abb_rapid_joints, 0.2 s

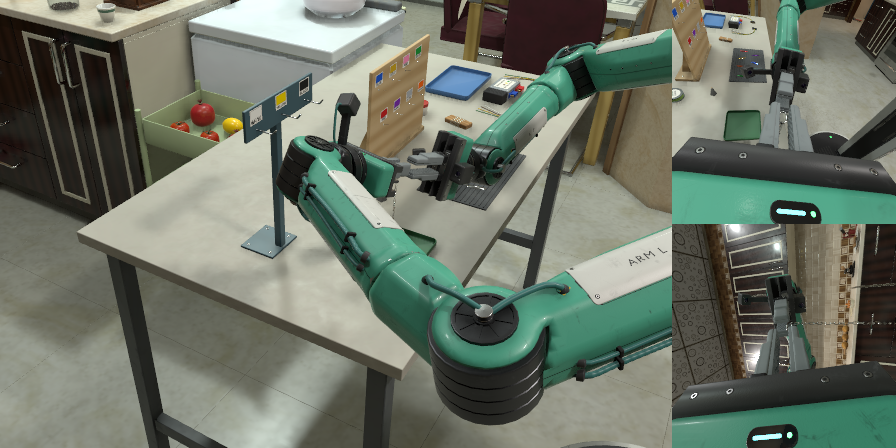R joints 56 41 -87 109 -111 -30 -102, 559 18 286, 40 85 34, 16 29 -94, 12. L joints 73 40 -77 87 144 -69 99, 577 60 304, -37 -86 -35, -92 40 -1, 11. Torso joints 708. Camera 371 952 811, 27 -78 -56, -94 -33 1
T_ROB_R: MoveAbsJ [55.8,40.6,-87.0,108.8,-110.6,-29.8,-102.5], vmax, fine, tool0;
T_ROB_R: g_MoveTo 12.0;
T_ROB_L: MoveAbsJ [72.6,39.6,-76.6,87.1,144.0,-69.4,98.9], vmax, fine, tool0;
T_ROB_L: g_MoveTo 10.5;
Set_torso [707.5];

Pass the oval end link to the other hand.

T_ROB_R: MoveAbsJ [55.8,40.3,-86.7,108.8,-110.2,-29.4,-102.9], vmax, fine, tool0;
T_ROB_L: MoveAbsJ [73.1,39.3,-76.1,86.9,144.7,-71.0,98.8], vmax, fine, tool0;
T_ROB_L: g_MoveTo 0.4;
